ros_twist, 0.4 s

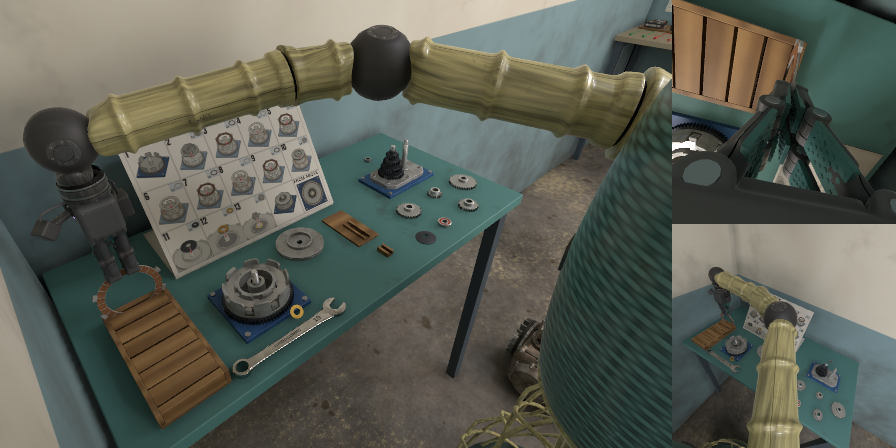R 781 362 126, 0 0 -100, 99 -16 0, 2. Base. Camera 179 522 597, 51 -62 -60, -78 -63 -1

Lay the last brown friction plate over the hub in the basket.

twist: {linear: {x: 0.000, y: 0.000, z: 0.035}, angular: {x: 0.00, y: 0.00, z: 0.00}}
gripper: {position: 0.000}
cmd_vel: {linear: {x: 0.000, y: 0.000}, angular: {z: 0.000}}
